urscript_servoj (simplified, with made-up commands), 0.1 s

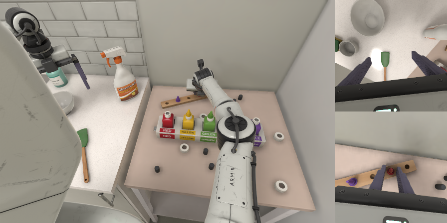R joints 85 16 -100 33 -97 47 -155, 784 -241 895, 56 -1 -83, -2 -100 0, 34. L joints 110 38 -93 73 -78 104 -104, 537 261 1098, 0 0 -100, 64 -77 0, 128. Torso joints 370. Base. Camera 98 -192 1538, 64 12 -76, 12 -99 -6
right: servoj([1.4775, 0.2747, -1.7523, 0.5814, -1.6940, 0.8269, -2.7011])
right: rq_move(188)
left: servoj([1.9209, 0.6647, -1.6192, 1.2769, -1.3548, 1.8111, -1.8109])
left: rq_move(0)
set_torso([0.370])
set_base([0.000, 0.000, 0.0000])

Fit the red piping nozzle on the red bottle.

right: rq_move(234)
